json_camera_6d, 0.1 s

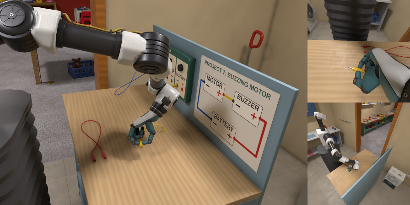R -50 165 949, -3 100 -5, -100 -3 -5, 1, tips 18 35 106, 19 57 108, 7 45 63, -10 42 56, -22 42 51. Base. Camera 1464, 5 -89 -45
{"arm": {"position": [-0.050, 0.165, 0.949], "rotation": [0.047, -0.051, -0.998, -0.999, -0.030, -0.045], "gripper": 0.001, "thumb": [0.018, 0.035, 0.106], "index": [0.019, 0.057, 0.108], "middle": [0.007, 0.045, 0.063], "ring": [-0.010, 0.042, 0.056], "little": [-0.022, 0.042, 0.051]}, "base": [0.000, 0.000, 0.000]}

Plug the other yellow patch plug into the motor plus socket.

{"arm": {"position": [-0.050, 0.165, 0.950], "rotation": [0.046, -0.052, -0.998, -0.999, -0.030, -0.045], "gripper": 0.000, "thumb": [0.019, 0.038, 0.105], "index": [0.020, 0.053, 0.106], "middle": [0.007, 0.045, 0.063], "ring": [-0.011, 0.043, 0.056], "little": [-0.021, 0.041, 0.051]}, "base": [0.026, 0.011, -0.015]}
